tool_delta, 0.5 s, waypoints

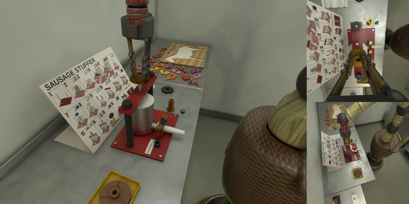R -43 282 581, 1 100 0, 95 -1 -32, 28. Camera 560, 1 58 81, 100 -2 0

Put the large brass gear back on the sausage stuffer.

R500499530500500500490
